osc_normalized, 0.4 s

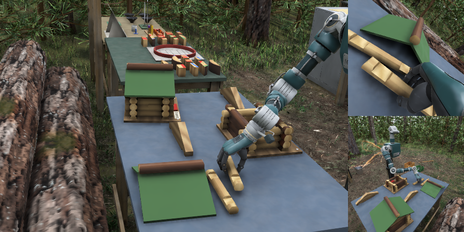R 564 64 38, 0 0 -100, 99 -11 0, 28, tips 16 25 124, 21 68 125, 4 68 125, -12 67 122, -28 64 109. Base. Camera 1099 1201 789, -24 -88 -41, -97 24 4

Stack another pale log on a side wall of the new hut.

[-0.174, -0.138, 0.462, 0.007, -0.005, 0.333, 0.74, 0.000, 0.000, 0.000, 0.000, 0.000, 0.000, 0.000, 0.000, 0.000, 0.000, 0.000, 0.000, 0.000, 0.000, 0.000, 0.000, 0.000, 0.000]
